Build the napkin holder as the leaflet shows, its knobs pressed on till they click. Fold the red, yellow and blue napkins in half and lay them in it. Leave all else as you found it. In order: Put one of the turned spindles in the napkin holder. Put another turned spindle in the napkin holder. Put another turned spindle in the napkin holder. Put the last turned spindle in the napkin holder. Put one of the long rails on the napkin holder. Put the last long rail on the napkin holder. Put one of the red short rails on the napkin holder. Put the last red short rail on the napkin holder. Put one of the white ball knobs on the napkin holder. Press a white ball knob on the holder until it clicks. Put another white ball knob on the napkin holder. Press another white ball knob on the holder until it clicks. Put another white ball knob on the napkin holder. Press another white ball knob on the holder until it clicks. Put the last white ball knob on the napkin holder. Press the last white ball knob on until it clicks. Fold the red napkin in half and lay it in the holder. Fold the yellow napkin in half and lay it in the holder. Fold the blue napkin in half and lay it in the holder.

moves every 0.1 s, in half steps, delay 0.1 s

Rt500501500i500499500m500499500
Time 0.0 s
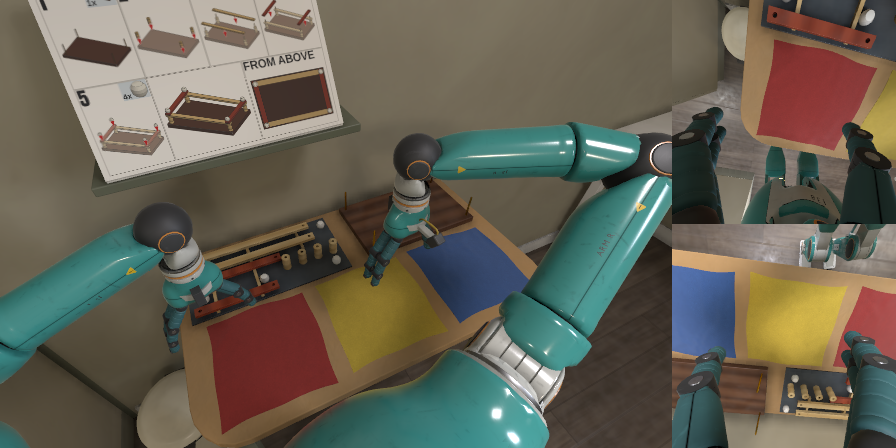C544 R527631361500600500416500445126t500425646i512574647m488574647e601570347 L439639334500600499584501555126t500575645i512426647m488426647e385597284

Rt500509500i500491500m500491500 L496500496
Rt500512500i500488500m500488500 L491500488500498500500e491490484
Rt500511500i500489500m500489500 L485498477500496500500e485476469
Rt500508499i500490499m500490499 L479498469500494500500e478480461
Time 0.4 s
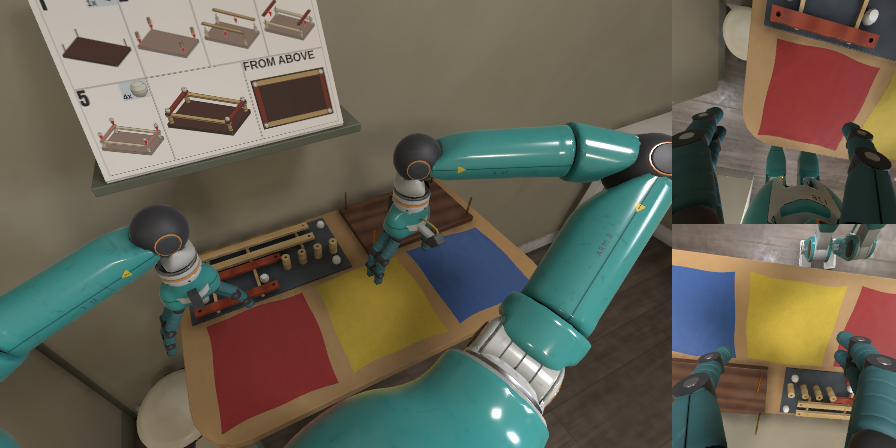C544 R527631361500600500416500445112t500435646i512564647m488564647e601570347 L437639332499600499583501556126t500575645i512426647m488426647e385596283

Rt500507500i500489500m500489500 L472496461500492500500e476488453
Rt500506500i500489500m500489500 L466498453500492500500
Rt500506500i500488500m500488500 L464496450500492500500
Rt500507500i500489500m500489500 L464498448500492500500
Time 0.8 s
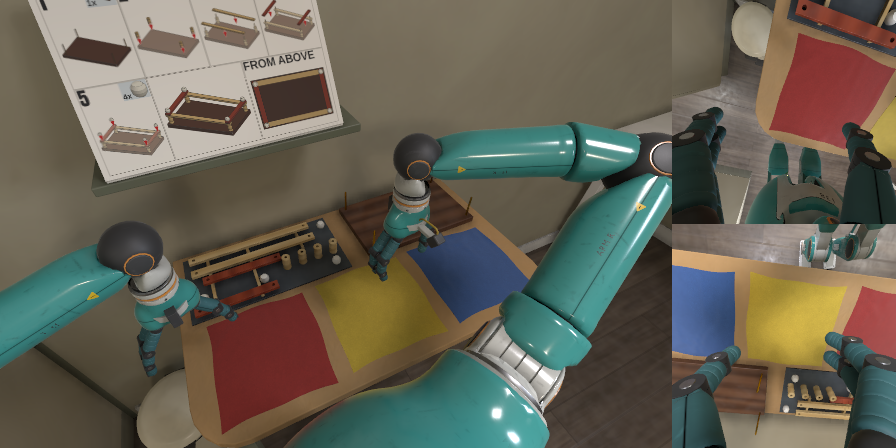C544 R527631361500600500416499445091t500443646i512551647m488551647e601570347 L431638323499600500580501560126t500575645i512426647m488426647e380593273

Rt500508500i500489500m500489500 L464498448500490500500
Rt500508500i500488500m500488500 L462498448498490500500
Rt500509500i500488500m500488500 L462496450498492500500
Rt500509500i500488500m500488500 L464496448500492500500
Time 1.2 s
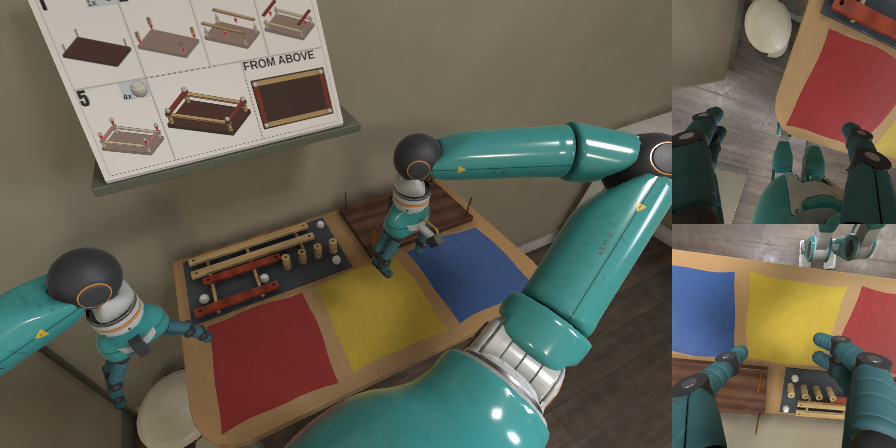C544 R527631361500600500416499445066t500453646i512536647m488536647e601570347 L422637310500600500575501566126t500575645i512426647m488426647e374593255

Rt500509500i500489500m500489500 L464496448500490500500
Rt500510500i500495500m500495500 L462498448500490500500
Rt500512500i500495500m500495500 L462498450500492500500
Rt500512500 L464496450498492500500
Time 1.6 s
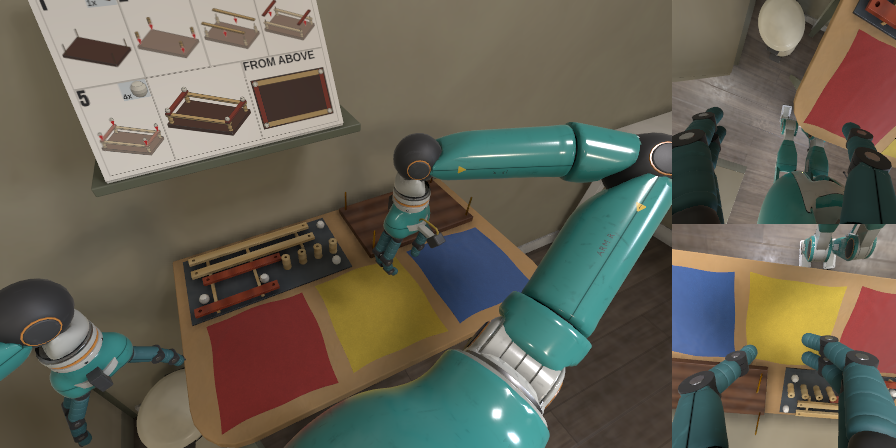C544 R527631361500600500416499445045t500465646i512527647m488527647e601570347 L414637299500600500570500571126t500575645i512426647m488426647e373591237

Rt500504499i500494499m500494499 L464496450498490500500
Rt500513496i500488497m500488497 L462498448500490500500
Rt500505499i500497499m500497499 L462498448500490500500
Rt500502501i500503501m500503501 L464496450500492500500
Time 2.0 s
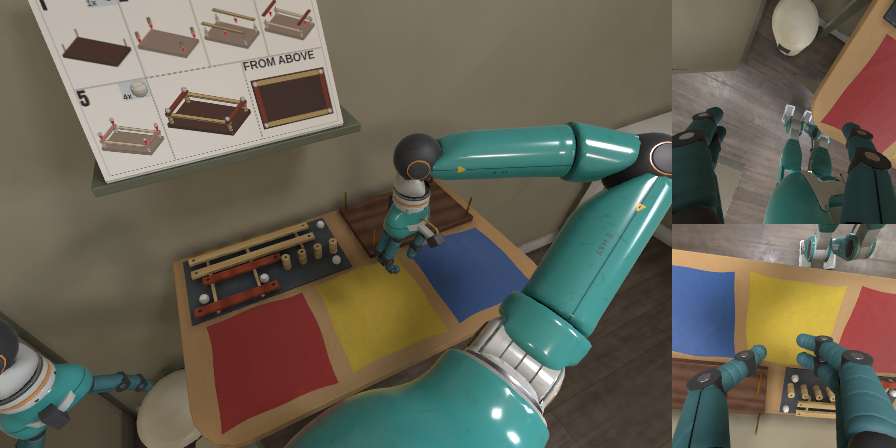C544 R527631361500600500416499445027t500475644i512519645m488519645e601570347 L407636289500600500566500576126t500575645i512426647m488426647e375590224

Rt500497502 L466496453500492500500
Ri500505501m500505501 L470498459500492500500
L477498467500494500500
L483498477
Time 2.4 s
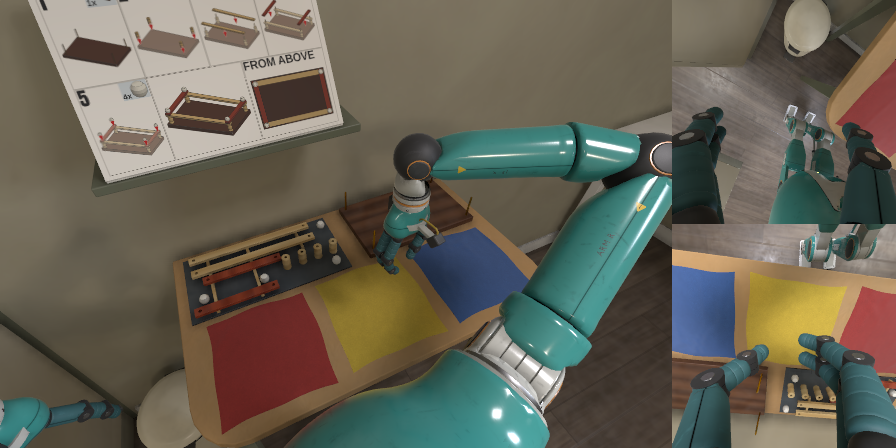C544 R527631361500600500416499445033t500474646i512524647m488524647e601570347 L400636279500600500561500579126t500575645i512426647m488426647e381587208

L489500486498498500500
hold
hold
hold
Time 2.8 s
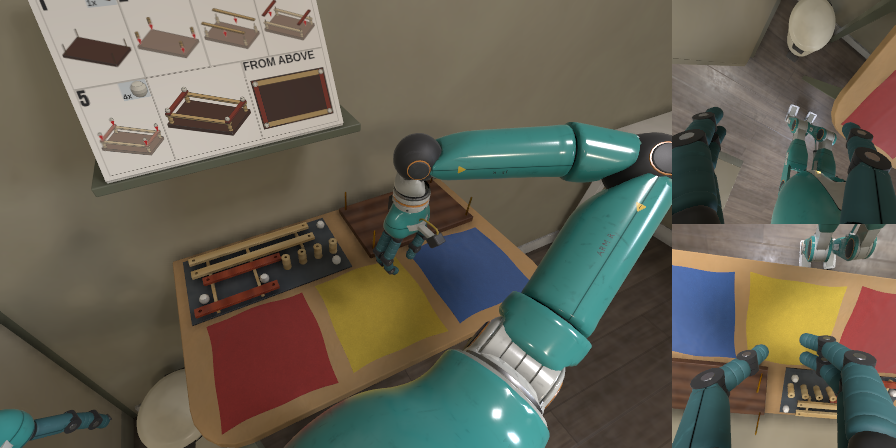C544 R527631361500600500416500445034t500474646i512525647m488525647e601570347 L398636277500600500560500580126t500575645i512426647m488426647e383586204

hold
R502502504500498502500
R504506510500494504500
R505512516498490506500e514528509
R505518520498486506500e515534513
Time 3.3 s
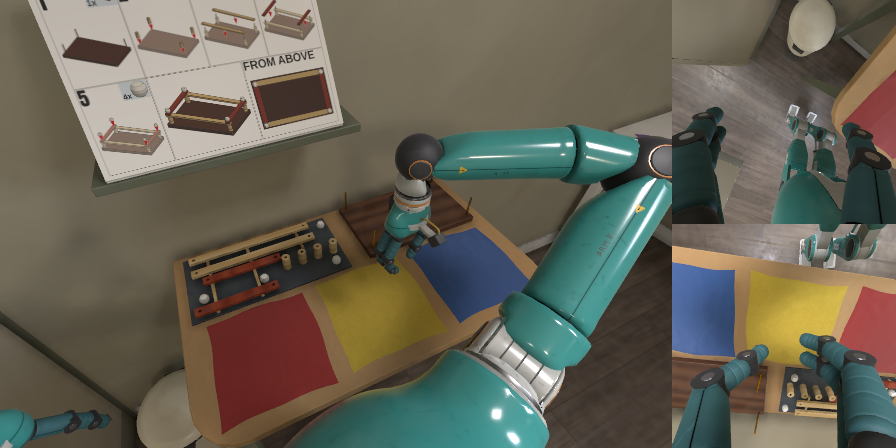C544 R528631362498600500417498444034t500474646i512525647m488525647e602572349 L398636277500600500560500580126t500575645i512426647m488426647e383586204

R503524522500480508500e517548521
R499532522498474510500e515562529
R491540522498468510500e508568536 L500500500
R481546521500462510500e496574542
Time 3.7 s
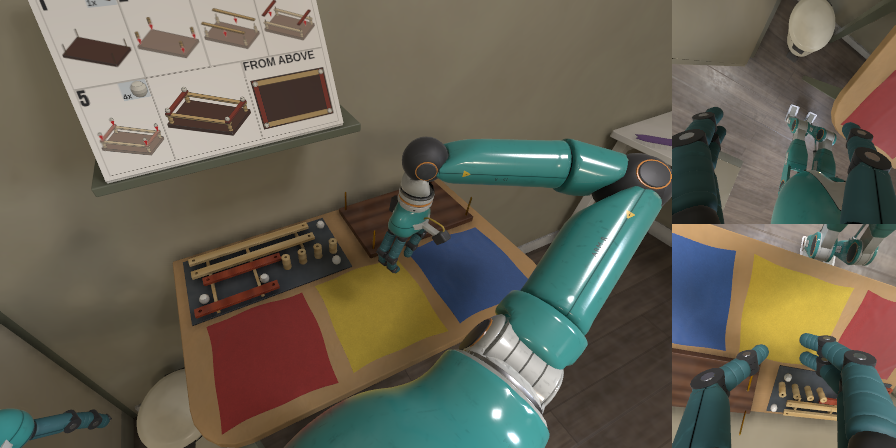C544 R528636366492600498427493432034t500474646i512525647m488525647e606582353 L398635277500600500560500580126t500575645i512426647m488426647e383586204

R469550515500456508500e484576549
R456550508502452506500e470572553
R446548500504446506500e454570556
R440548495506444504500e444564557
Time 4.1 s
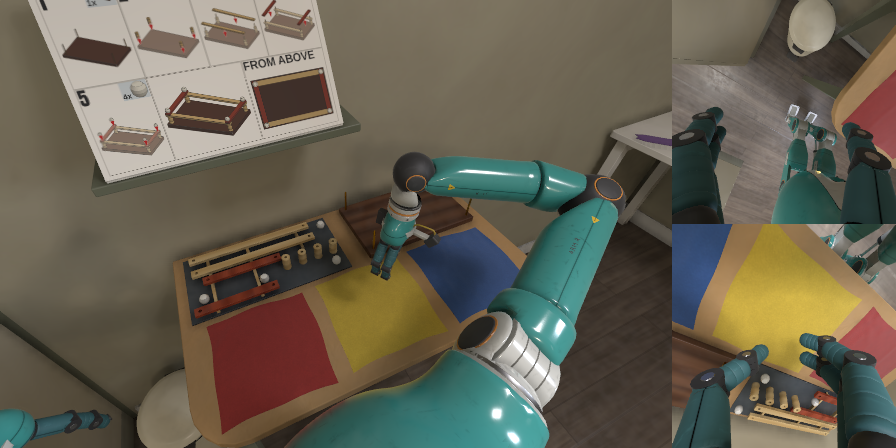C544 R521646370487599494453489413034t500474646i512525647m488525647e602599363 L398635277500600500560500580126t500575645i512426647m488426647e383586204

R433546489508442502500e432550553
R431538483510442500500e426540549
R433530481512444497500e424526543
R441526481512448497500e425514533
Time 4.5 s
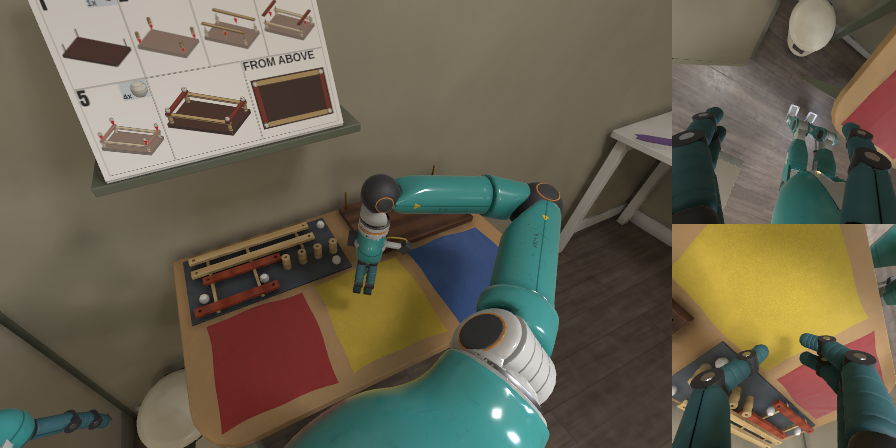C544 R506657367489599495500494400034t500474646i512525647m488525647e584612377 L398635277500600499560500580126t500575645i512426647m488426647e383586204

R449520480512452497500e433510527
R457516482512460497500e441506521
R465512486510468498500e449502514
R475506489508478498500e464496510
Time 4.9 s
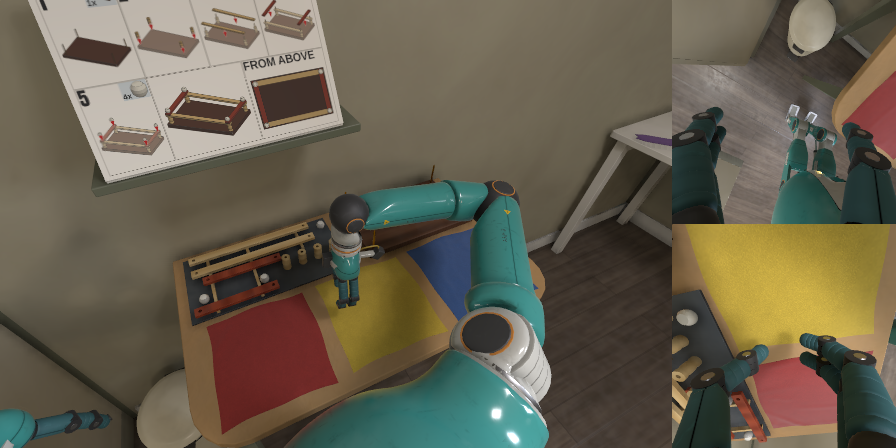C544 R496661363492600500530502405034t500474646i512525647m488525647e573613381 L398636277500600499560500580126t500575645i512426647m488426647e383586204

R488504495504488498500
hold
R500500500
hold
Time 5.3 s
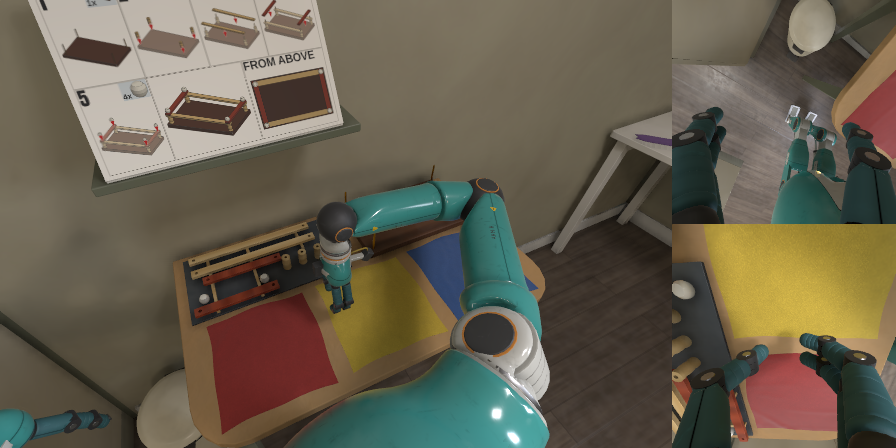C544 R493662362493600502540505409034t500474646i512525647m488525647e568613383 L398635277500600500560500580126t500575645i512426647m488426647e383586204

hold
hold
B504496500
B512489500
B520480500
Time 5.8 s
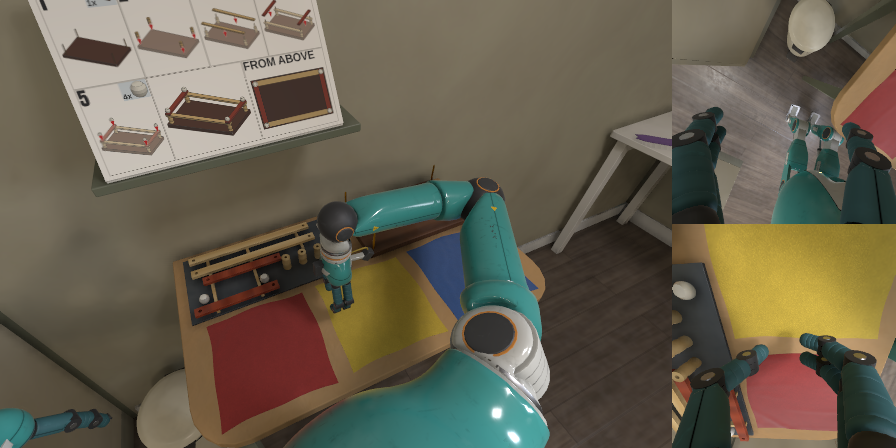C544 R493661364493600503540505409034t500474646i512525647m488525647e568613385 L399635279500600500560500580126t500575645i512426647m488426647e384586207

B527474499
B531470499
B533468499
B532469500
